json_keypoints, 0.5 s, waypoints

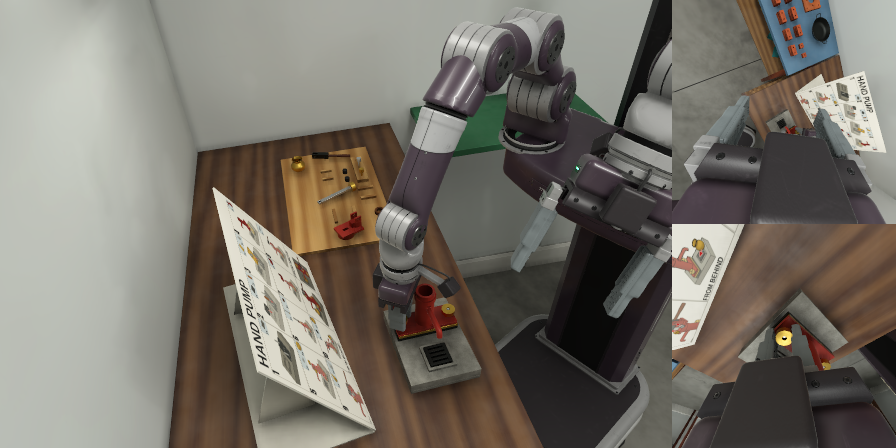R 494 -129 68, 0 -1 -100, -89 -46 0, 23. L 517 142 402, 51 -5 -86, 42 -86 30, 94. Base. Camera 909 292 815, -43 -62 -66, -78 63 -8
{"right": {"points": [494.4, -128.7, 187.9, 513.5, -119.5, 67.8, 475.1, -139.4, 67.9]}, "left": {"points": [456.8, 148.2, 505.7, 541.1, 92.9, 419.3, 493.7, 190.9, 385.5]}, "base": [0.0, 0.0, 0.000]}

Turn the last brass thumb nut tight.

{"right": {"points": [495.7, -129.9, 185.9, 521.7, -117.3, 65.8, 470.0, -144.1, 65.9]}, "left": {"points": [457.1, 147.5, 505.8, 541.4, 92.4, 419.2, 493.9, 190.4, 385.6]}, "base": [0.1, 0.0, 0.000]}
